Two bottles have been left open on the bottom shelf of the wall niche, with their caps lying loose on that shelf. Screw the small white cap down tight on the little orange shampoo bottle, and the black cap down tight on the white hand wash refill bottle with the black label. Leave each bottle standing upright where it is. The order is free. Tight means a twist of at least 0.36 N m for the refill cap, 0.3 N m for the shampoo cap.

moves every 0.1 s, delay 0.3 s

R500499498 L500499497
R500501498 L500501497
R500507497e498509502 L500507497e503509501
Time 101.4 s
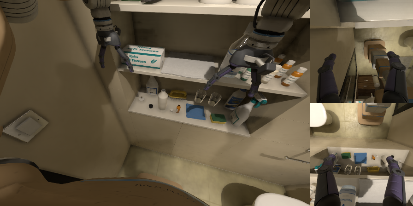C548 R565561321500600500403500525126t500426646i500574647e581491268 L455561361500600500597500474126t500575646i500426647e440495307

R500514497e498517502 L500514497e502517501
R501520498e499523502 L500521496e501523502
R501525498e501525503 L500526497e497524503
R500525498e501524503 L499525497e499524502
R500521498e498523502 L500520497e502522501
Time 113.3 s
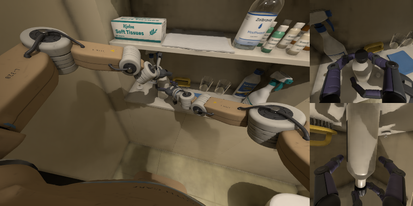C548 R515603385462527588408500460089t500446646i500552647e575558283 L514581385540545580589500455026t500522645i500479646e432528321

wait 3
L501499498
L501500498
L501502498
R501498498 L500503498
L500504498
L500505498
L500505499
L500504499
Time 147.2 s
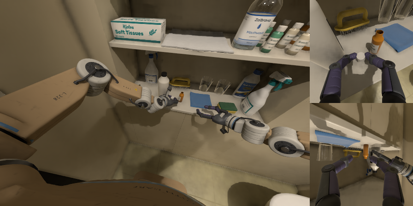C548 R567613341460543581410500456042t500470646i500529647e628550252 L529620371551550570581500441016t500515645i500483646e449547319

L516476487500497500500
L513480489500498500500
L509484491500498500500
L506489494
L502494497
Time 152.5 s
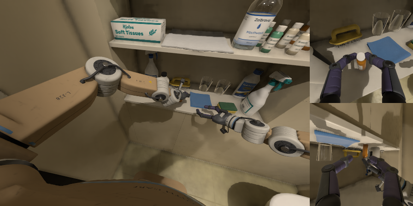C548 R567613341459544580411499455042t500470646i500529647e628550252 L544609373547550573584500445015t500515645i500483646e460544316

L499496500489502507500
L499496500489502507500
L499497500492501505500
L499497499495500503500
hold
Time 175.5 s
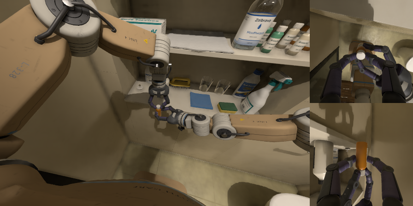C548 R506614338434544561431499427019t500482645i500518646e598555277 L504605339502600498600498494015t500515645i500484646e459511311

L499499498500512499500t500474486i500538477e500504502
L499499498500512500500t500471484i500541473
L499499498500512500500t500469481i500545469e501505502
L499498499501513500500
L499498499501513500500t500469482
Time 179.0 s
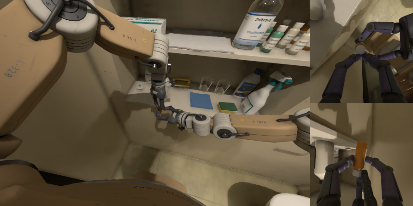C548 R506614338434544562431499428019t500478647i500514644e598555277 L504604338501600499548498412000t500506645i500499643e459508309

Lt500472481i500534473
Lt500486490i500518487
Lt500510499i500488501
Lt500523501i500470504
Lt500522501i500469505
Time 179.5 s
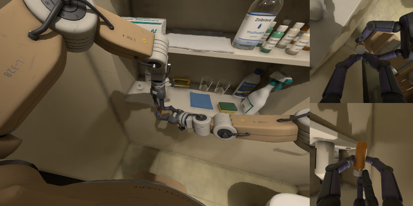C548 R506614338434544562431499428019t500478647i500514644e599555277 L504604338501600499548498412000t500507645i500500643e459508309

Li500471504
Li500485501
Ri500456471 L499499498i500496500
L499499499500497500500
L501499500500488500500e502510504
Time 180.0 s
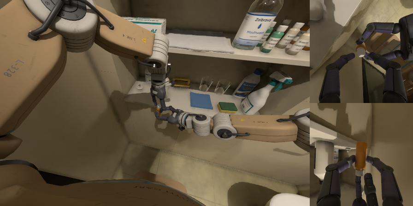C548 R506614338434544562431499427019t500481646i500517646e598555277 L504604338502600499548498412041t500530646i500472646e459508309

L502499501499476500500
L501499500499464500500i500501500
L499499499499455501500
L499498499499453501500
L499498498499454501500
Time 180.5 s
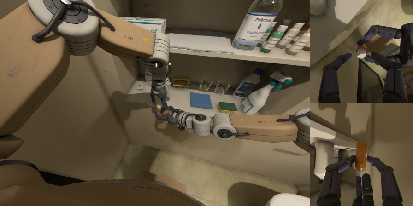C548 R506614338434544562431499427019t500481645i500517646e598555277 L505604339502600498562498422047t500532646i500468646e459511311

L499499498500463501500
L499499498500475500500
L499499499500487500500
hold
hold
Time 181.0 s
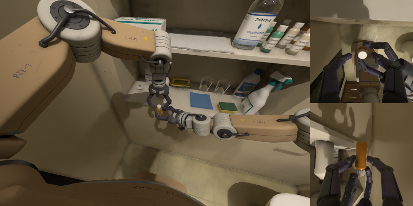C548 R506614338434544562431499427019t500481645i500517646e598555277 L505604339502600498599498488046t500532646i500469646e458515313

L502499499500501502500t500498500i500502500
L504498500501500503500t500496500i500504500
L503498500501500502500t500496500i500504500
L501498499t500496500i500504500
Lt500496500i500504500
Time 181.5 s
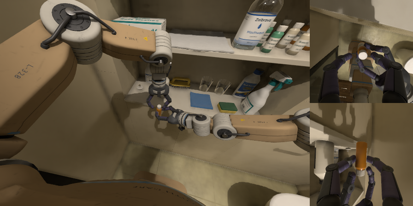C548 R506614338434544562431499427019t500481645i500517646e599555277 L505604339501600498600499499046t500532646i500469646e459516313

Lt500496500i500504500
Lt500496500i500504500
Lt500496500i500504500
Lt500496500i500504500
Lt500496500i500504500
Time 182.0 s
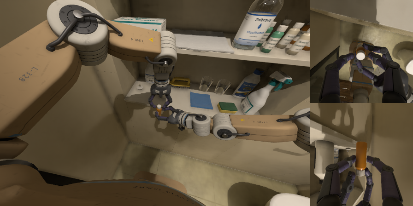C548 R506614338434544562431499427019t500481645i500517646e598555277 L506604339499600499600501499034t500525646i500475646e462516311

Lt500496500i500504500
Lt500496500i500504500
Lt500496500i500504500
Lt500498500i500499500
Lt500489495i500518493
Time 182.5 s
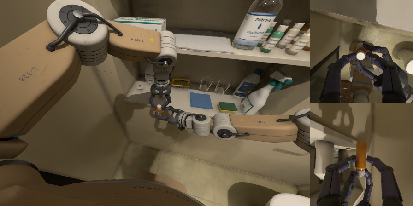C548 R506614338434544562431499427019t500481645i500517646e598555277 L506604339499600499600501499022t500519646i500480646e462516311

Lt500477488i500535481
Lt500469481i500546469
L499499499500501500500
L499498499500508500500t500469482i500544470
L499498498500515500500
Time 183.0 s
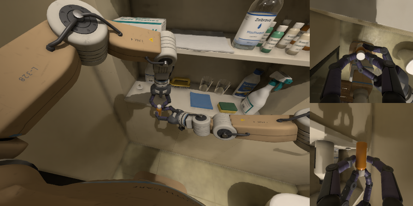C548 R506614338434543562431499427019t500481645i500517646e598555277 L506604339499600499600501499016t500515645i500483646e462516311

L499498498500519499500t500470483
L498498498500519499500
Rt500532482i500454468 L499498499500518499500
L499498499500518500500
L499498499500516500500
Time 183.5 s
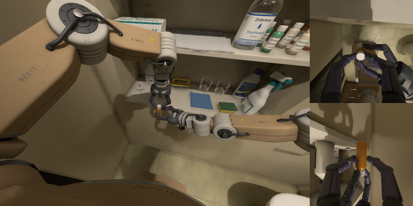C548 R506614338435544562431499428019t500482645i500518647e598555277 L506604339499600499598501482015t500514644i500483645e462515311

L499498499500513500500
L499498499500508500500
hold
R498499498 L500498499
Rt500531483i500452466
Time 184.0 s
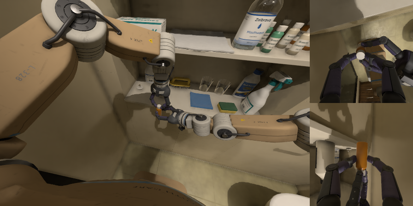C548 R506614338435543562430499428019t500483644i500519647e598555277 L505604339499600499589501455014t500514644i500483645e462514310

L500498499500502499500
L499498499500508499500
L499498499500514500500
L499498499500518500500
L500498499500518499500
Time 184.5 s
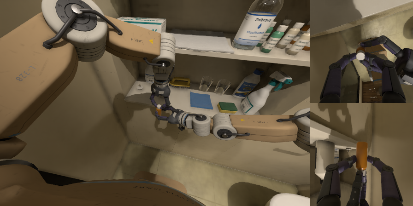C548 R506614338435543562431499428019t500482644i500518647e598555277 L505604339499600499588500452015t500514644i500483646e462514310

L500498498500512499500
hold
L499498499
Rt500530484i500452466
Lt500477488i500536479
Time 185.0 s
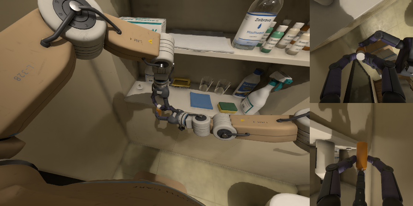C548 R506614338435543562430499428019t500483644i500519647e598555277 L505604339499600499574500432014t500514644i500483645e462512310

Lt500492497i500514495
Lt500501500i500499500
Lt500503500i500497500
Lt500504500i500496500
Lt500512500i500490500
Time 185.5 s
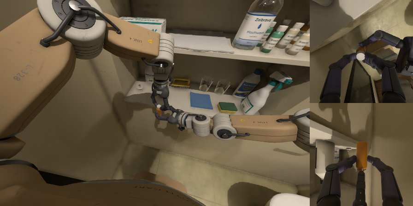C548 R506614338435543562430499428019t500483644i500519647e598556277 L505604339499600499573500432015t500515645i500483646e462512310

Lt500511501
Li500494501
hold
hold
Rt500530485i500452465 L499497498
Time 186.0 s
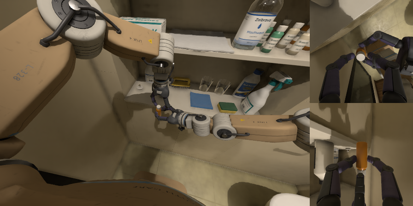C548 R506614338434544562431499427019t500483644i500519647e598555277 L505604339499600499573500431035t500526645i500474646e462512310

L498490497501500500500
L496481496502499499500
L492475496503497497500
L489473496504494497500
R502499502500501500500 L486476497504493497500
R507499506500502500500 L485480497504492497500
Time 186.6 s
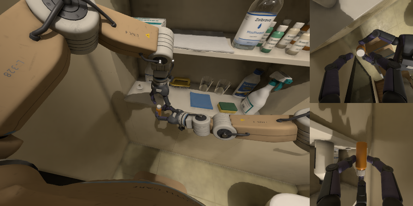C548 R506614338434543562431499427019t500481645i500517647e598555277 L505599338500600501573500432040t500528646i500472647e460509309

R515499512500504500500 L485481498504491496500
R522499518500506500500 L485482498505492496500
R527499522500507500500 L486484498504493497500
R530499524500508500500 L488485498503493498500
R531499526500509500500 L492488499502495499500
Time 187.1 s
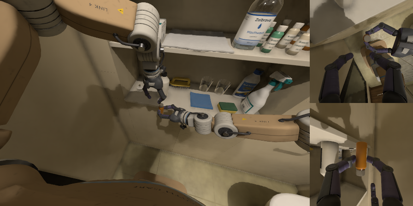C548 R511614342437544564428499430019t500481645i500517646e599555276 L498588338506599509582500443040t500528646i500472647e447500309

R531499526500509500500e501499500 L495493499502497499500
R531499527500509500500e500497501 L497496499
R531499526500508499500
R531499526500508499500
R531499526501509500500
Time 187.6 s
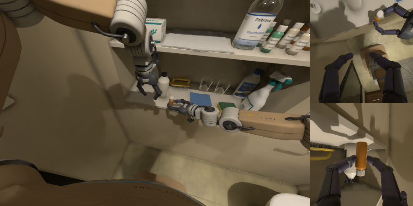C548 R527615356447544573419499442019t500481645i500517646e603555275 L494583338509598515587500450040t500528646i500472647e439496308

R527501524501508500500
R522503519500506500500
R513505512500504500500
R507506507
R502505503
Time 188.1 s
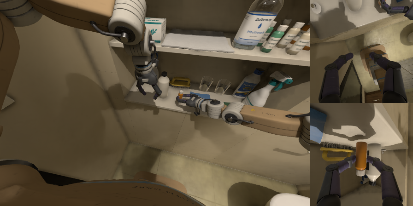C548 R542615370457544579412499453019t500481645i500517646e602556275 L494583338509598515587500450040t500528646i500472647e438496308

R500503501
R499501499
hold
hold
hold
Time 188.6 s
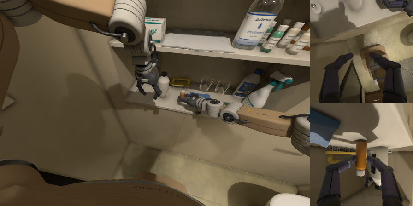C548 R545618373459544580411499455019t500481645i500517646e600558275 L494583338509598515587500450040t500528646i500472647e438496308

R499500498
R499501498
R499502498
R499501498t500525488i500462477
Rt500509497i500486495
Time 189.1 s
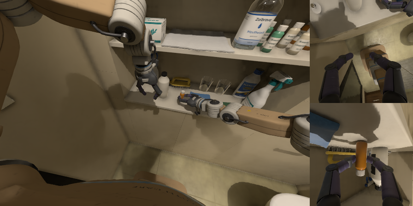C548 R545619373459544580411499455019t500481645i500517646e600559275 L494583338509598515587500450040t500528646i500472647e438496308

Rt500499500i500501500
R500499499t500497500i500503500
Rt500495500i500504500
Rt500485500i500515499
Rt500487500i500515499
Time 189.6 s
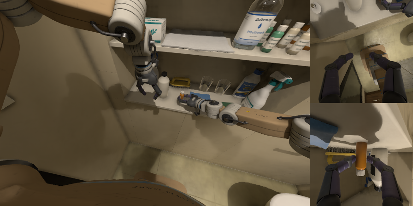C548 R545620373459543580411499455023t500479646i500519647e600559275 L494583338509598515587500450040t500528646i500472647e438496308

Rt500493500i500510500
hold
hold
hold
hold
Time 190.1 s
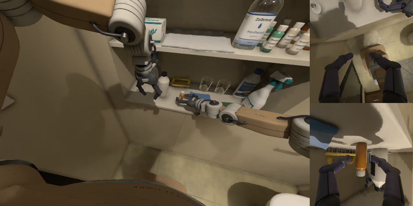C548 R545620373459544580411499455050t500466646i500533646e599560275 L494583338509598515587500450040t500528646i500472647e438496308

R502498494
R504497488
R509495480
R512494474t500493500i500506500e522491489
R514491469t500490500i500510500
R516489464i500509500
R516485460
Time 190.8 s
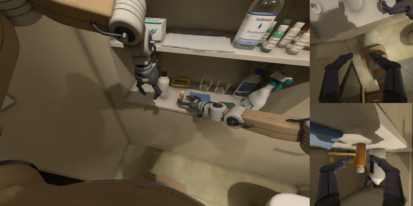C548 R547619367460544580410499456050t500466646i500533647e604558273 L494583338509598515587500450040t500528646i500472647e438496308

R517483457
R515482459
R513484465e522487477
R509488474e515490483
R505492483
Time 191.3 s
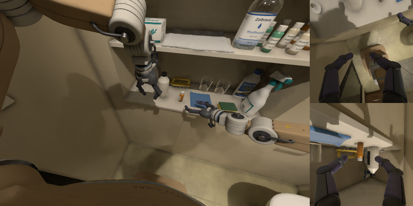C548 R556613348460544581410499456069t500457646i500543647e620552262 L494583338509598515587500450040t500528646i500472647e438496308

R501495492
R500497497
hold
hold
hold
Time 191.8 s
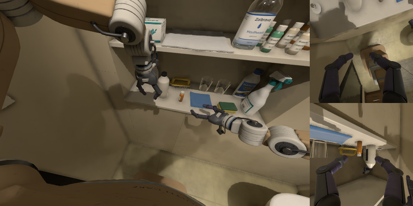C548 R559609338460544580410499455069t500457646i500543647e627548253 L494583338509598515587500450040t500528646i500472647e438496308

hold
hold
R498499499
hold
hold
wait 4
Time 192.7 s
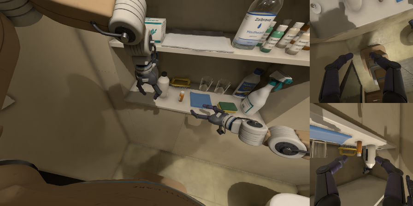C548 R559609338459544580411499455069t500457646i500543647e627548253 L494583338509598515587500450040t500528646i500472647e438496308

hold
hold
hold
hold
hold
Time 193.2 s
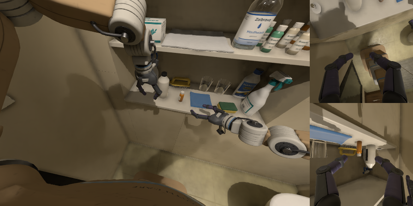C548 R559609338459544580411499455069t500457646i500543647e627548253 L494583338509598515587500450040t500528646i500472647e438496308

done
